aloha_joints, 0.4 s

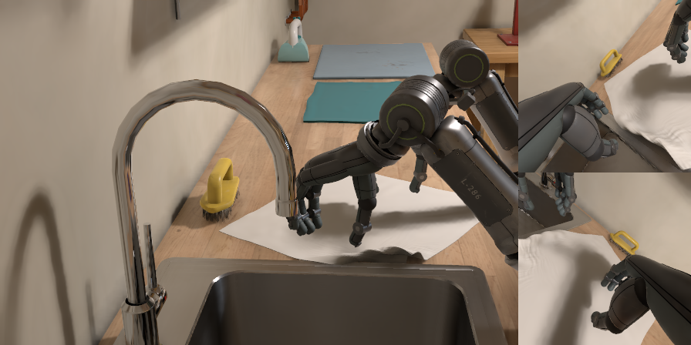R joints 24 -2 124 -2 -109 2, 596 -185 52, 1 0 -100, 100 7 1, 55, tips 18 19 148, 25 92 149, 5 93 149, -15 93 145, -33 95 130. L joints 37 -6 102 10 -96 -12, 694 59 77, 8 -5 -100, -86 50 -9, 55, tips 18 -19 148, 25 -92 149, 5 -92 149, -15 -93 145, -33 -95 130. Torso joints 789. Camera 653 1013 527, 15 -92 -35, -99 -14 -4
[0.639, -0.104, 1.787, 0.169, -1.677, -0.216, 0.48, 0.018, -0.019, 0.148, 0.025, -0.092, 0.149, 0.005, -0.092, 0.149, -0.015, -0.093, 0.145, -0.033, -0.095, 0.130, 0.414, -0.035, 2.160, -0.042, -1.894, 0.029, 0.48, 0.018, 0.019, 0.148, 0.025, 0.092, 0.149, 0.005, 0.093, 0.149, -0.015, 0.093, 0.145, -0.033, 0.095, 0.130, 0.789]

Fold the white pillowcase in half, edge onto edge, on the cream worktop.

[0.696, -0.159, 1.635, 0.103, -1.625, -0.222, 0.48, 0.018, -0.019, 0.148, 0.025, -0.092, 0.149, 0.005, -0.092, 0.149, -0.015, -0.093, 0.145, -0.033, -0.095, 0.130, 0.348, -0.001, 2.245, -0.232, -1.934, 0.226, 0.49, 0.018, 0.019, 0.148, 0.025, 0.092, 0.149, 0.005, 0.093, 0.149, -0.015, 0.093, 0.145, -0.033, 0.095, 0.130, 0.789]
